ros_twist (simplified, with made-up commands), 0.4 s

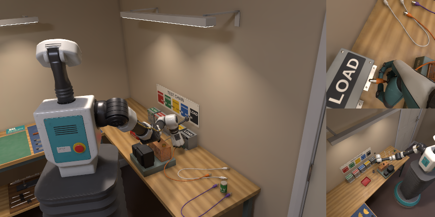R 505 -524 34, 60 -5 -80, -79 -25 -57, 2, tips 16 35 106, 23 57 108, 7 45 62, -10 43 56, -23 42 51. Base. Camera -981 -287 997, 91 -9 -41, -12 -99 -6

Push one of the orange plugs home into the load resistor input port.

twist: {linear: {x: 0.007, y: -0.014, z: 0.000}, angular: {x: 0.01, y: 0.01, z: 0.01}}
gripper: {position: 0.000}
thumb: {thumb_x: 0.000, thumb_y: 0.000, thumb_z: 0.000}
index: {index_x: 0.000, index_y: 0.000, index_z: 0.000}
middle: {middle_x: 0.000, middle_y: 0.000, middle_z: 0.000}
ring: {ring_x: 0.000, ring_y: 0.000, ring_z: 0.000}
little: {little_x: 0.000, little_y: 0.000, little_z: 0.000}
cmd_vel: {linear: {x: 0.000, y: 0.000}, angular: {z: 0.000}}
